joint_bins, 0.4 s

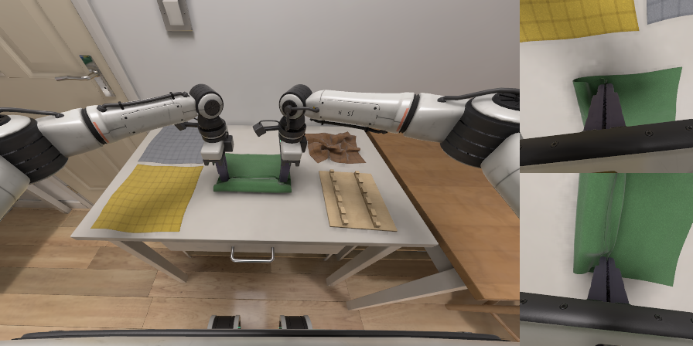R joints 92 18 -100 76 -86 81 -31, 525 -78 819, 0 1 -100, 100 -2 0, 2. L joints 86 25 -91 80 87 -86 -36, 528 119 819, 0 -1 -100, 100 -2 0, 2. Torso joints 293. Base. Head 0 48. Camera 148 0 1260, 67 0 -74, 0 -100 0

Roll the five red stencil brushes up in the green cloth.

129 128 128 128 128 129 127 2 129 126 128 125 129 126 127 1 128 128 128 128 128 128
